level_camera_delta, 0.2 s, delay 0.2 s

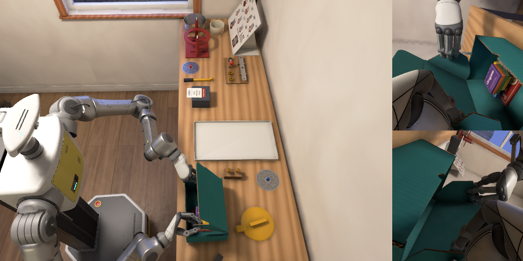R 13 1160 305, 99 13 4, -1 -16 99, 0, tips 16 32 133, 23 45 132, 5 47 133, -12 49 130. L 16 1142 501, 75 67 3, -14 11 98, 0, tips 16 -31 133, 23 -45 132, 6 -46 133, -12 -52 131. Base. Camera 2194, 0 83 55, 100 0 0

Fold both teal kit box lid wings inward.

R490520493493499479500t501521493i496487493m501496498r500499500 L488520505505504489500t501477492i497511494m499502499r500499500 B500500500
